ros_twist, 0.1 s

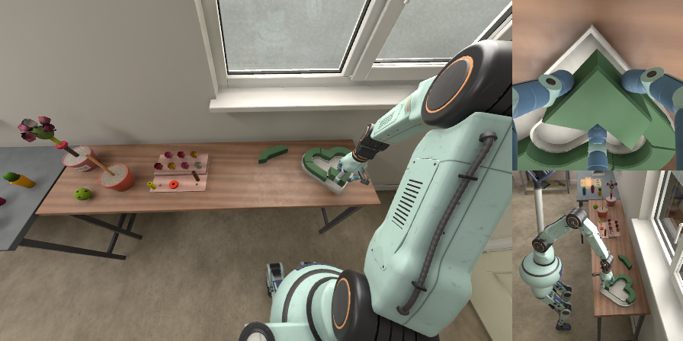R 414 -188 102, -1 1 -100, 44 90 0, 47, tips 0 -31 146, 27 16 147, -28 16 147. Base. Camera 41 208 763, 53 -1 -85, -3 -100 0

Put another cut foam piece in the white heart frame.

twist: {linear: {x: -0.005, y: -0.017, z: -0.001}, angular: {x: -0.04, y: 0.01, z: -0.11}}
gripper: {position: 0.044}
thumb: {thumb_x: 0.000, thumb_y: 0.000, thumb_z: 0.000}
index: {index_x: 0.000, index_y: 0.000, index_z: 0.000}
middle: {middle_x: 0.000, middle_y: 0.000, middle_z: 0.000}
cmd_vel: {linear: {x: 0.000, y: 0.000}, angular: {z: 0.00}}
